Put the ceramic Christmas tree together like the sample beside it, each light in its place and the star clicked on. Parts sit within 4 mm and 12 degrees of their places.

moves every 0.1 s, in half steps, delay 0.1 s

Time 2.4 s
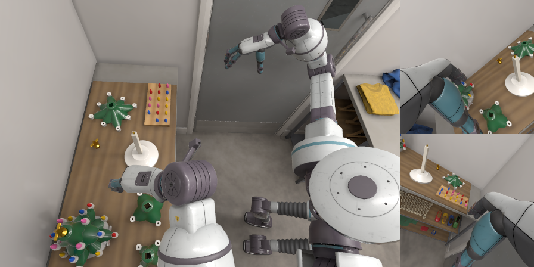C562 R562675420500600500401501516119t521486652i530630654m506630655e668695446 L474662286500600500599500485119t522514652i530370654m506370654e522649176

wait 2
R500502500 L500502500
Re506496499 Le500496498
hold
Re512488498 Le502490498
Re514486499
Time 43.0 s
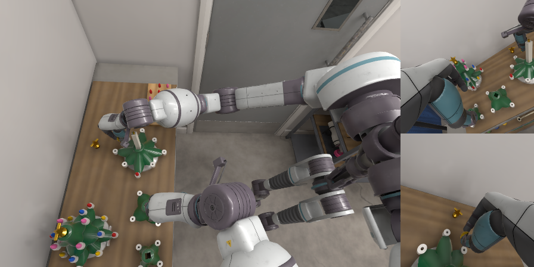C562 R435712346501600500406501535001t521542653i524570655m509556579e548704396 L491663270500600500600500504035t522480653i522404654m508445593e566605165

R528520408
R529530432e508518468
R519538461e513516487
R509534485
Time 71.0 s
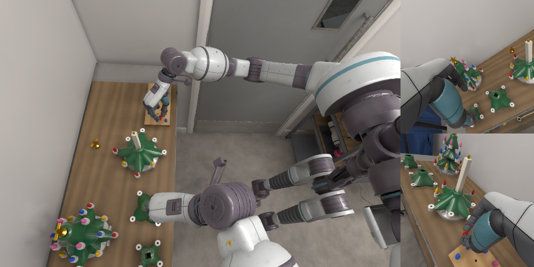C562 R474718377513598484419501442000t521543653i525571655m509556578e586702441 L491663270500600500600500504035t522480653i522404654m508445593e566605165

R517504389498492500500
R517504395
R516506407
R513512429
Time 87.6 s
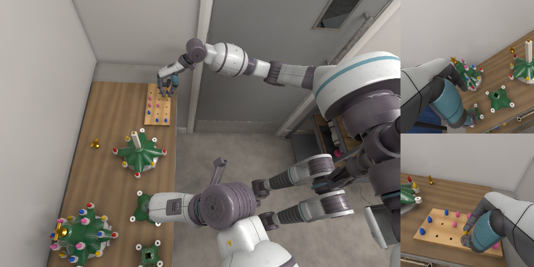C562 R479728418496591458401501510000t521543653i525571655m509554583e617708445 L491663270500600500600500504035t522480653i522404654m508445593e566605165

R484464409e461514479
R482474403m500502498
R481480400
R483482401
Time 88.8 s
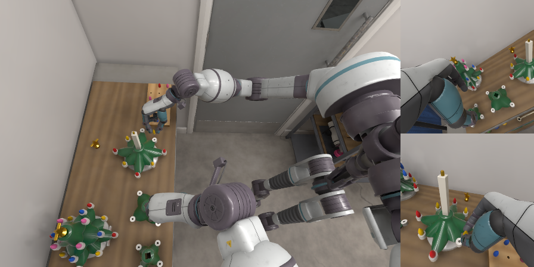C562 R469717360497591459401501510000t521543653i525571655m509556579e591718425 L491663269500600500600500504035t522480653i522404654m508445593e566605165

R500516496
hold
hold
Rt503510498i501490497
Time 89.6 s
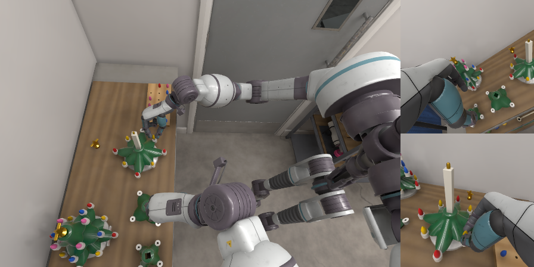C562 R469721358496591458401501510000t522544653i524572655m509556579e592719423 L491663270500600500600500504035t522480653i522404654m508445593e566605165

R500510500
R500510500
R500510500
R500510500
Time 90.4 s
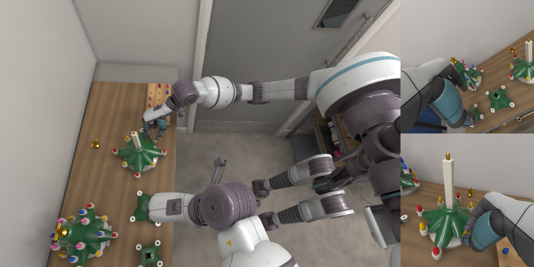C562 R469725358497591458401501510000t522543653i524572655m509556579e594720423 L491663270500600500600501504035t522480653i522404654m508445593e566605165

hold
Rt502508498i501492498
Rt500503499i500497499
Rt500499500i500501500
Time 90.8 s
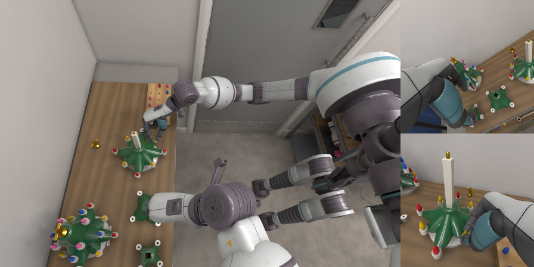C562 R469725358496591458401501510000t522543653i524572655m509556579e594720422 L491663270499600500600501504035t522480653i522404654m508445593e566605165

hold
Rt500499500i500501500
Rt500499500i500501500
Rt500497500i499503500
Rt500495500i499505500
Rt500496500
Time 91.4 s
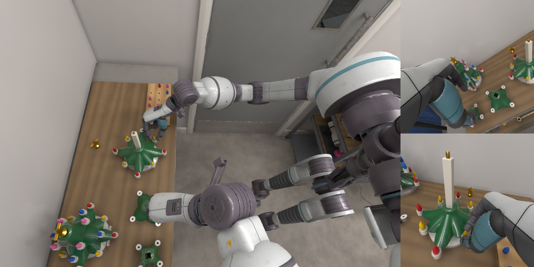C562 R469726358496591458401501510005t522540653i524575655m509556579e594720422 L491663270500600500600500504035t522480653i522404654m508445593e566605165

Rt500499500i500502500m500499506
R500496500m500499505
R500474500m500499509
R500452506500502500500m500500505
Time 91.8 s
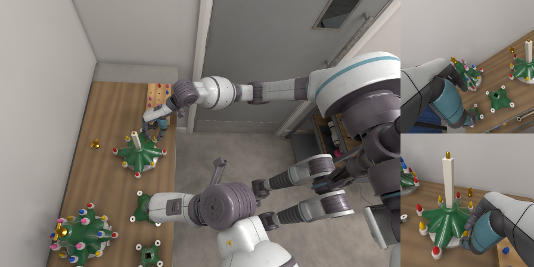C562 R469725358496591458401501510009t522537654i524578655m509555583e594720422 L491663270500600500600501504035t522480653i522404654m508445593e566605165

R500446536506506498500m500501505
R501456568512510497500m500500503
R500472594514514495500m500500503
R501488604514514495500m500500503
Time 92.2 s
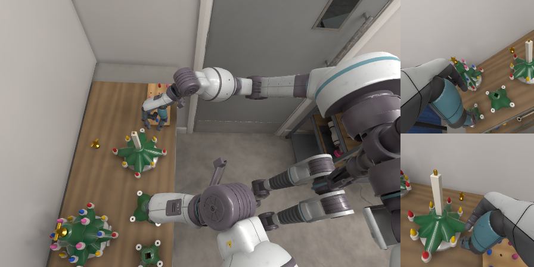C562 R469715368495593464401501516008t522538653i524578655m509555590e591716427 L491663269500600500600500504035t522480653i522404654m508445593e566605165

R501500608514514495500
R501504610516514495500m500500502
R499504608516516495500
R499506606516516495500
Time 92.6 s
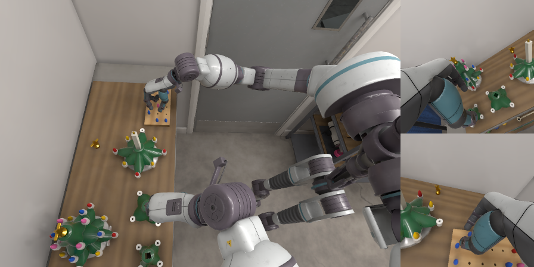C562 R469715392495597475404502526008t522538653i524578655m509555593e594710437 L491663270499600500600501504035t522480653i522404654m508445593e566605165

R501510606516514495500
R501512608516514495500
R499516608516514495500
R499518606516514495500
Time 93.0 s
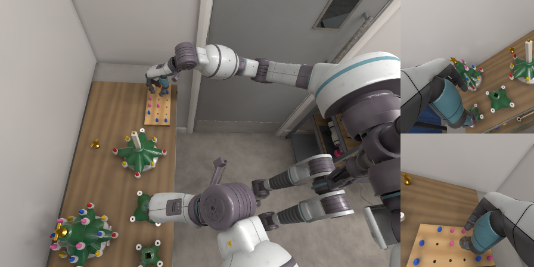C562 R469717415497599486407502537008t522538653i524578655m509555593e598704444 L491663270499600500600501504035t522480653i522404654m508445593e566605165

R499524598516514495500
R500528588514514495500
R500538562512510497500
R500538534508506499500
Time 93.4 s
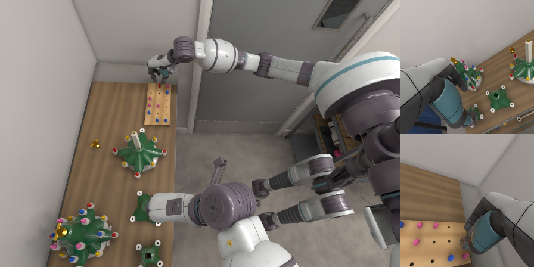C562 R469723436500600496411502546008t522538653i524578655m509555593e600700449 L491663270499600500600501504035t522480653i522404654m508445593e566605165

R499526512506504498500
R500508502
hold
hold
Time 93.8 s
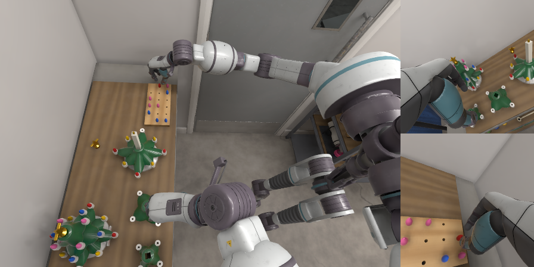C562 R469727439501600500412501548008t522538653i524578655m509555593e601700449 L491663270499600500600501504035t522480653i522404654m508445593e566605165

R498518500
R498534500500498500500
R500538500
R500530500
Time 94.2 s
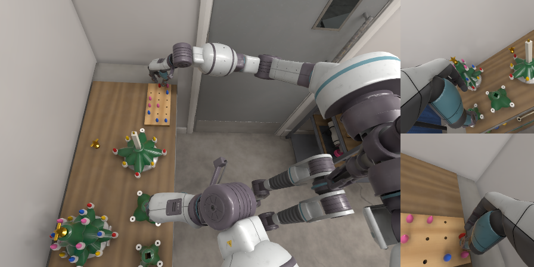C562 R469732439501600500412501547008t522538653i524578655m509555593e602701448 L491663270500600500600500504035t522480653i522404654m508445593e566605165

R500518498
hold
hold
Rt499503500i500497500
Rt499506500i500494500
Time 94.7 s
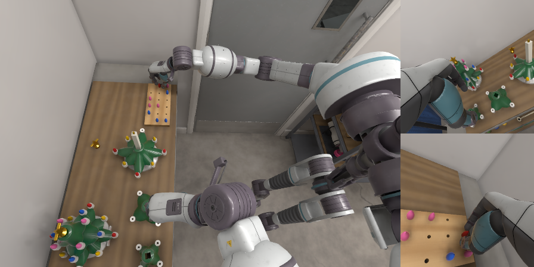C562 R469735439501600500412501547008t522538653i524578655m509555593e603702447 L491663270499600500600501504035t522480653i522404654m508445593e566605165

Ri501494500
Rt500506500i501494500
Rt501502499i501497499
Rt501506498i501493498m500500498
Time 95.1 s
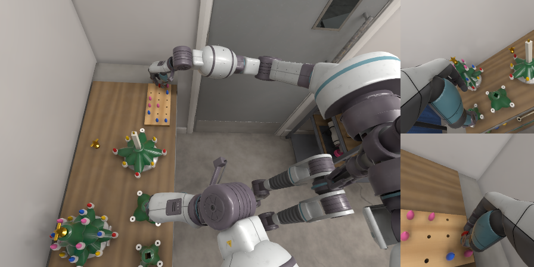C562 R469735439501600500412501547002t521542654i524573656m509555593e603702447 L491663270500600500600500504035t522480653i522404654m508445593e566605165

Rt501510496i501489496m500499496
Rt501512496i501489496
R500498500i502488496m500500496
R500486500m500500496
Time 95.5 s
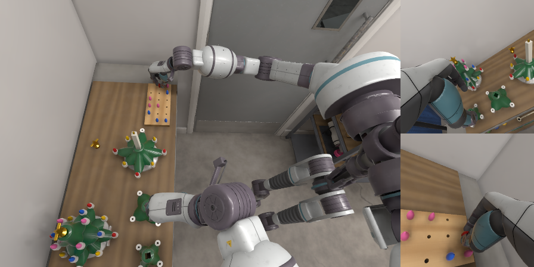C562 R469735439501600500412501547000t521543653i524572655m509554590e603702447 L491663270500600500600500504035t522480653i522404654m508445593e566605165

R500470500m500500496
R498456496m500500496
R497450486
R491450453t502512497m500500496
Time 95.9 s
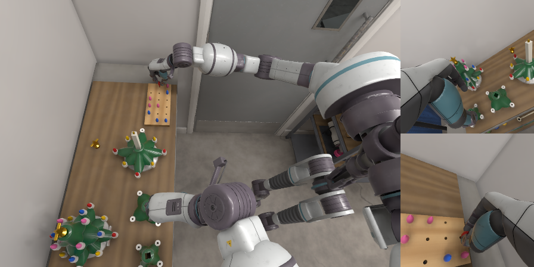C562 R468731439500600500412500547000t521543653i524572655m509554585e602701448 L491663270500600500600501504035t522480653i522404654m508445593e566605165

R483454419
R479466398500500500500m500500497
R477474392m500501497
R477480392
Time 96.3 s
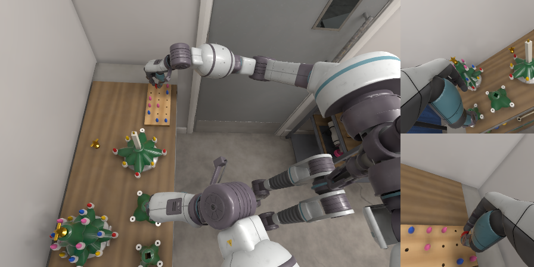C562 R466720424500600500412500548000t521544653i524572655m509554581e593702444 L491663270500600499600500504035t522480653i522404654m508445593e566605165

R477482392
R477486392
R477488390
R477492390e444512442
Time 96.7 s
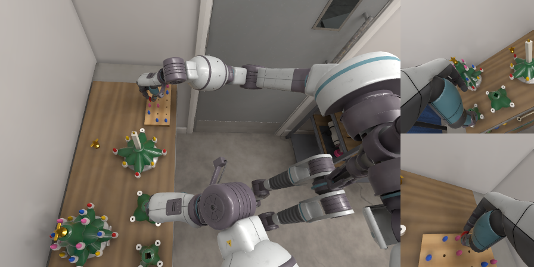C562 R461716400500600500412500548000t521544653i524572655m509555579e581706433 L491663270500600499600500504035t522480653i522404654m508445593e566605165

R479496392
R481502398
R482512409
R486524437
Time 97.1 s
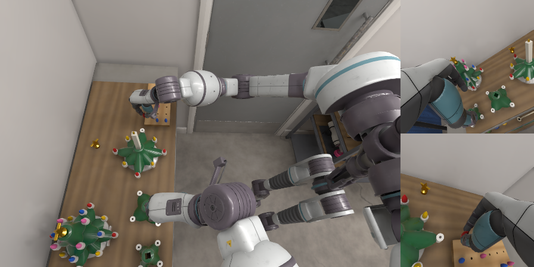C562 R457715380500600500412500547000t521544653i524572655m509555579e569709420 L491663270500600500600500504035t522480653i522404654m508445593e566605165

R492532465
R497522488
R500508498
hold
